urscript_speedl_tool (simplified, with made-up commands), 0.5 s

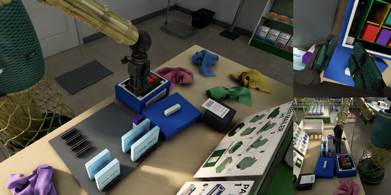R -3 587 666, 0 100 0, 70 0 71, 41. Base. Camera 756, 4 69 72, 100 -6 0

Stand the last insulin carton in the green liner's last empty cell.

speedl(in_tool([-0.140, -0.137, 0.010, 0.00, -0.01, 0.06]), a=5)
rq_move(161)
set_base([0.000, 0.000, 0.000])
